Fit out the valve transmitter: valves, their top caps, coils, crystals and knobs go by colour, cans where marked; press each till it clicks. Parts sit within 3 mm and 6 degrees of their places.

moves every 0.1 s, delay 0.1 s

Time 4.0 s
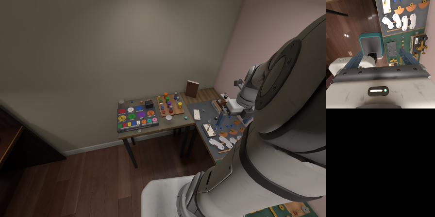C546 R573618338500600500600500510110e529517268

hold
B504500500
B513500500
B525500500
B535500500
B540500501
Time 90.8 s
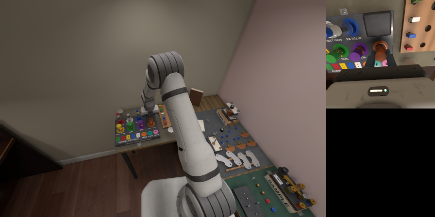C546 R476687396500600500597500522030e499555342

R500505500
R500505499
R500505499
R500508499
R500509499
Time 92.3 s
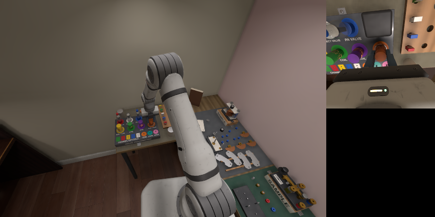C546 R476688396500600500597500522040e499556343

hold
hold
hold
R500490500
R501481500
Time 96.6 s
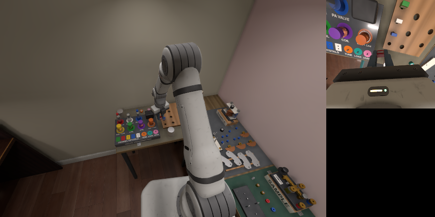C546 R490677393500600500581500559020e508546336

R468494485500482500500
R467497485500482500500
R467499485499482500500
R467500485499482500500
R468500485500482500500
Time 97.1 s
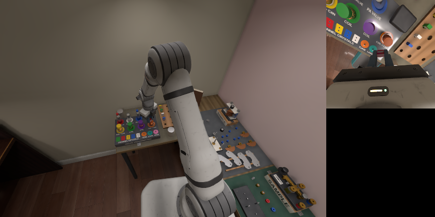C546 R473675385500600500557500582020e498545331

R468500485500482501500
R468501484500482501500
R467502485500482500500
R467503485500482500500
R468503485500482500500
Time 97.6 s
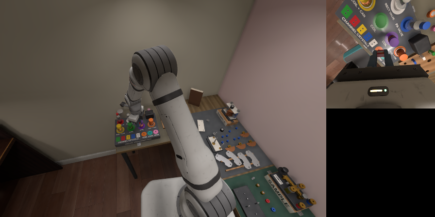C546 R455675378500600500526500597020e489546327

R468504485500482501500
R468506485500482501500
R469510485500482500500
R471513486500482500500
R476516489500485500500
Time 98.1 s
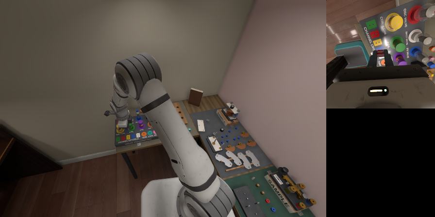C546 R438679370500600500492500600020e478551324

R482518492500488500500
R489518495500493500500
R494516497
R498510499
hold
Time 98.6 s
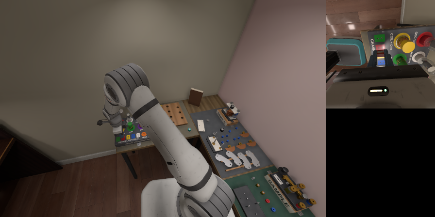C546 R431688366500600500477500597020e472557325

hold
hold
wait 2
R500502500
R499504500
R499505500
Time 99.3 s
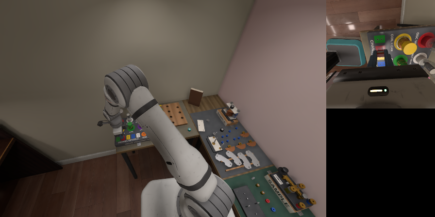C546 R430689366500600500478500597020e472558326

R500505500
R500505500
R500505500
R500505500
R500505500
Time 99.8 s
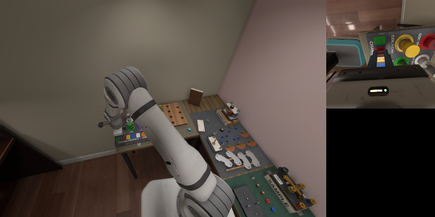C546 R430692366500600500478500597020e471560327

R500505499
R500507499
R500509499
R500511499
hold
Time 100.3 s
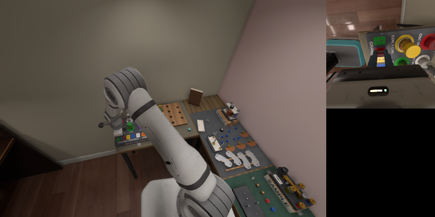C546 R430693367500600501478499598020e470560327

hold
R500512499
R501515499
R501517499
R501519498
R501520498
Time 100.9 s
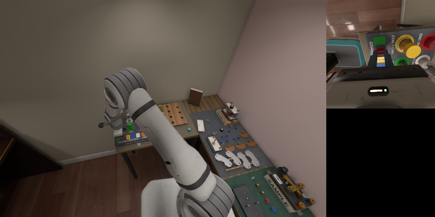C546 R430693367500600501478499598020e470561328

R501520498499500500500
hold
hold
R501511499499500500507
R501503500499500500510
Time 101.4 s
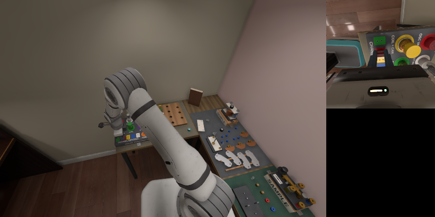C546 R430693367500600501478499597020e470561328

R500501500499500500509
R500497500500500500500
hold
hold
hold
R500490500
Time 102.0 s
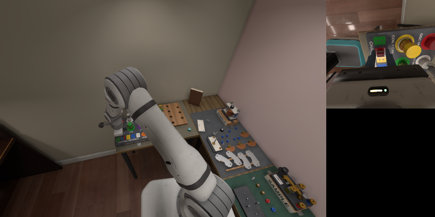C546 R431693366500600500478500597029e471560327

R500480500500501500500
R503476501500505500500
R507477504500510500500
R515480510500515500500
R523483515500518500503
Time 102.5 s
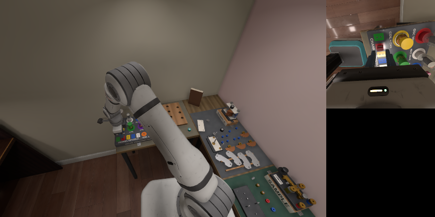C546 R433683368500600500488500599029e477553324

R528489518500519500500
R530494518500518500500
R531498519500518500500
R531499520500519500500
R531500520500519500500
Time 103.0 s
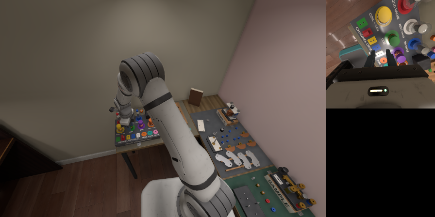C546 R448678377499600500522500597032e486549329

R530500519500518499503
R530500519500518499500
R531500520500519500505
R531500519500519500500
R531499519500518500500
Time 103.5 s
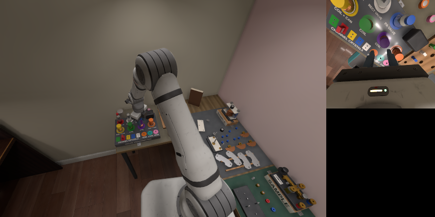C546 R463678387500600500552500586037e494549334

R530499519500518500500
R530500519500519500500
R531500519500519499500
R531500520500518499503
R530501520500518500500
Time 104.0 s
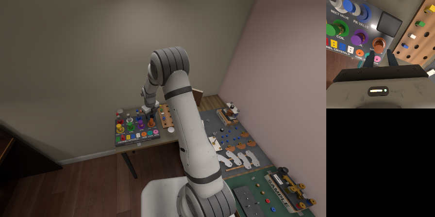C546 R481678398500600500580500560037e505551340

R530502519501519500500
R529507519501519500500
R527513517500518500500
R521518513500515500500
R514520509500512499500
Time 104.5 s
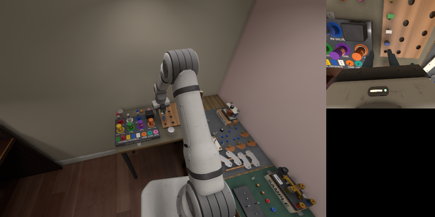C546 R497682408499600500595501530040e512556347

R507519505500507499500
R503517502
R501510500
hold
R500500500
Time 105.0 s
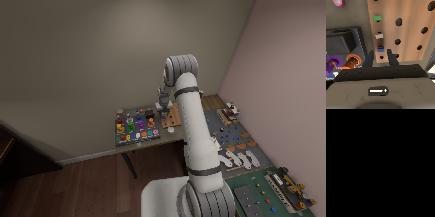C546 R500690410500600500598500522040e512561350

hold
R500501500
R500508500
R500516500500500500489
R500519500
R500515500
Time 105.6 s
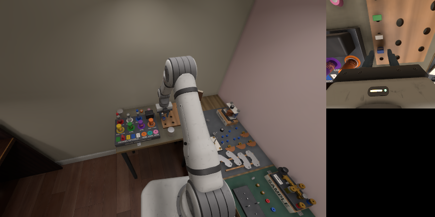C546 R500695410500600500598500522032e512564353

R500508500
hold
hold
R500499499501500500472
hold
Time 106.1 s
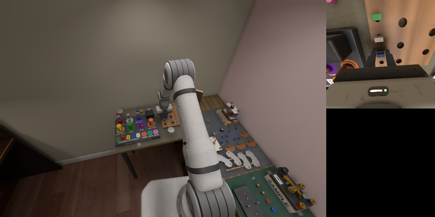C546 R500698410500600500598500522029e512566354

R500500500
hold
hold
hold
R500490500500499500500
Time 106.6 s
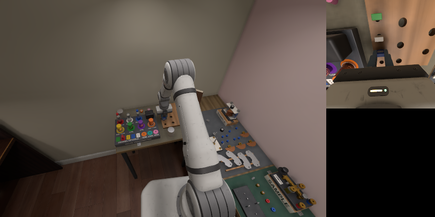C546 R500698410500600501598500522020e512566354

R500480500500498500500
R499474499500493500500
R498473498499487500500
R495472496499483500500
R491472493500482500500
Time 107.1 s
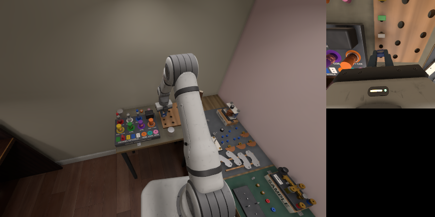C546 R499685409500600500592500538020e512557348

R487474489500482500500
R484477487500482500500
R481482485500482500500
R478486483500482500500
R476492482499482500500
